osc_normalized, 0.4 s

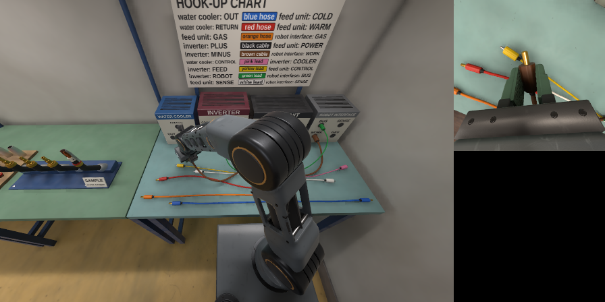R 446 326 91, 32 23 -92, 58 -82 0, 22. Base. Camera 17 164 628, 65 -2 -76, -3 -100 0

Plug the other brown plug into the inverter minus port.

[0.069, -0.266, -0.020, 0.002, -0.002, -0.453, 1.00, 0.000, 0.000, 0.000]
